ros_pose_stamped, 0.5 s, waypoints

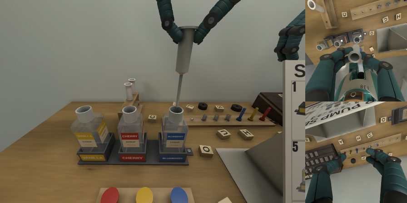R 442 -341 265, 1 1 -100, 23 97 1, 48, tips 0 -33 146, 12 32 147, -12 32 147. L 387 -56 302, 1 5 -100, -27 -96 -5, 13, tips 0 15 145, 12 -15 146, -12 -15 146. Base. Head 0 30. Camera 198 0 287, 87 0 -50, 0 -100 0
right_pose: {position: {x: 0.4424, y: -0.3409, z: 0.2647}, orientation: {x: 0.113, y: 0.994, z: 0.005, w: 0.004}}
right_gripper: {position: 0.0480}
right_thumb: {thumb_x: 0.0000, thumb_y: -0.0330, thumb_z: 0.1457}
right_index: {index_x: 0.0115, index_y: 0.0320, index_z: 0.1467}
right_middle: {middle_x: -0.0115, middle_y: 0.0324, middle_z: 0.1469}
left_pose: {position: {x: 0.3867, y: -0.0557, z: 0.3016}, orientation: {x: -0.990, y: 0.137, z: 0.000, w: 0.025}}
left_gripper: {position: 0.0132}
left_thumb: {thumb_x: 0.0000, thumb_y: 0.0151, thumb_z: 0.1445}
left_index: {index_x: 0.0115, index_y: -0.0151, index_z: 0.1460}
left_middle: {middle_x: -0.0115, middle_y: -0.0154, middle_z: 0.1461}
base: {forward: 0.0000, left: 0.0000, turn_left: 0.000}
head: {pan: 0.000, tilt: 0.519}

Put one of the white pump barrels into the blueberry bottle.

right_pose: {position: {x: 0.4424, y: -0.3409, z: 0.2646}, orientation: {x: 0.113, y: 0.994, z: 0.005, w: 0.004}}
right_thumb: {thumb_x: 0.0000, thumb_y: -0.0331, thumb_z: 0.1457}
right_index: {index_x: 0.0115, index_y: 0.0321, index_z: 0.1466}
right_middle: {middle_x: -0.0115, middle_y: 0.0325, middle_z: 0.1469}
left_pose: {position: {x: 0.3893, y: -0.0558, z: 0.2271}, orientation: {x: -0.990, y: 0.136, z: -0.007, w: 0.021}}
left_gripper: {position: 0.0000}
left_thumb: {thumb_x: 0.0000, thumb_y: 0.0037, thumb_z: 0.1397}
left_index: {index_x: 0.0115, index_y: -0.0066, index_z: 0.1429}
left_middle: {middle_x: -0.0115, middle_y: -0.0068, middle_z: 0.1430}
head: {pan: -0.002, tilt: 0.519}
